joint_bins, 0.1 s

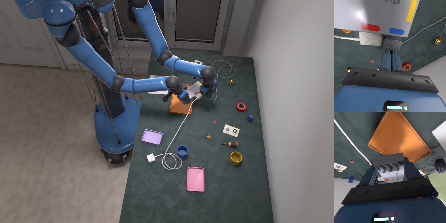R joints -36 25 84 19 -93 -48, 491 173 872, 3 42 -91, -100 5 -1, 70. L joints 4 26 87 -12 -110 -12, 582 292 874, 3 20 -98, 6 98 21, 6. Torso joints 652. Base. Camera 1118 -573 2127, -41 39 -82, 70 72 0

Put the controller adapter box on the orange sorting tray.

128 128 129 127 130 131 162 128 129 125 128 127 129 1 128 128 128 128
